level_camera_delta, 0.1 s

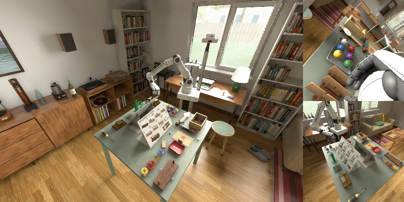R 43 925 1492, -10 98 -17, 67 -6 -74, 23, tips 22 44 176, 33 88 178, 9 88 178, -14 57 94, -30 55 85. Base. Camera 1064, -1 56 83, 100 1 0

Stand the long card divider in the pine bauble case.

R497528502500500500493t500503500i500497500m500496500r500500500l501500500 B500500500
